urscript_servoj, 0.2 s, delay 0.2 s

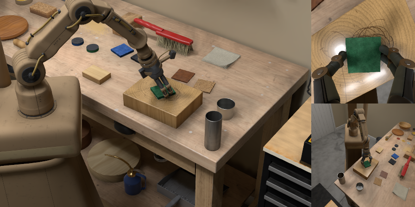R joints -15 41 98 -6 24 78, 461 107 951, 34 9 -94, 34 -94 3, 57, tips 0 -36 122, 10 34 123, -10 37 123. Torso joints 507. Camera 320 -1280 1986, 6 78 -62, 99 -10 -3
servoj([-0.2579, 0.7106, 1.7023, -0.1055, 0.4246, 1.3661])
rq_move(118)
set_thumb([0.000, -0.036, 0.122])
set_index([0.010, 0.034, 0.123])
set_middle([-0.010, 0.037, 0.123])
set_torso([0.507])

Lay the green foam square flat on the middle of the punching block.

servoj([-0.2575, 0.7116, 1.7011, -0.1030, 0.4257, 1.3632])
rq_move(110)
set_thumb([0.000, -0.038, 0.122])
set_index([0.010, 0.036, 0.123])
set_middle([-0.010, 0.039, 0.123])
